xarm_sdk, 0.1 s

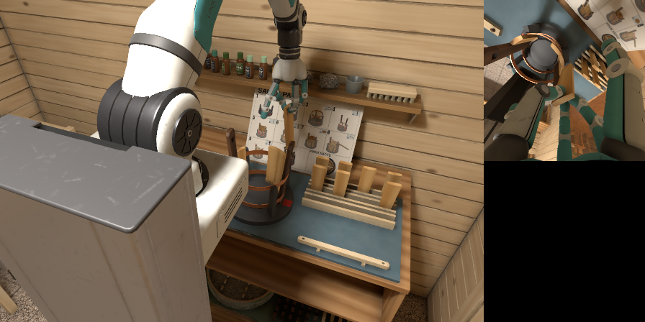R 610 -63 348, -11 -9 -99, -26 -96 12, 8, tips 0 -11 146, 90 -29 145, 6 11 145, -7 11 146, -89 -29 145. Base. Camera -260 -273 819, 73 31 -61, 38 -92 -1
arm.set_servo_cartesian([610.2, -63.4, 348.2, 173.1, 4.8, -15.6])
arm.set_gripper_position(42)
arm.move_thumb(0.0, -10.7, 146.1)
arm.move_index(89.5, -29.3, 144.6)
arm.move_middle(6.5, 10.6, 145.3)
arm.move_ring(-6.6, 10.6, 145.8)
arm.move_little(-89.1, -29.4, 145.2)
base.move(0.0, 0.0, 0.0)

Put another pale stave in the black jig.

arm.set_servo_cartesian([607.7, -18.9, 346.8, 174.1, 5.1, -32.5])
arm.set_gripper_position(76)
arm.move_thumb(0.0, 18.4, 123.7)
arm.move_index(89.7, -29.5, 144.3)
arm.move_middle(-2.5, -12.3, 128.4)
arm.move_ring(3.6, -14.3, 126.8)
arm.move_little(-88.8, -29.3, 145.3)
base.move(0.0, -0.1, 0.0)
